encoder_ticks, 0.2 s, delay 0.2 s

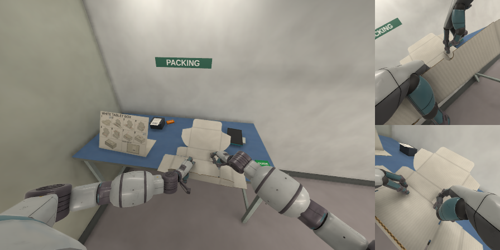R joints 52 34 -64 99 31 -54 45, 684 -17 843, 2 16 -99, 94 33 7, 0, tips 44 96 117, 41 136 150, 7 50 80. L joints 37 49 -66 109 -16 -48 79, 624 160 791, 38 -5 -92, -91 13 -39, 118, tips 22 7 152, 30 -130 153, 6 -131 154. Torso joints 554. Base. Head 17 36. Camera 129 25 1551, 78 23 -58, 29 -96 0
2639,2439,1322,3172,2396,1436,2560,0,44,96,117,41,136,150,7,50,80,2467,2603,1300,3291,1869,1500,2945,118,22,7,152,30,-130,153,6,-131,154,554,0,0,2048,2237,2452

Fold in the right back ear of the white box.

2624,2516,1336,3292,2366,1426,2566,0,44,95,117,40,136,150,7,50,80,2482,2601,1290,3280,1915,1498,2926,102,22,7,153,29,-129,153,5,-122,157,553,0,0,2048,2236,2452
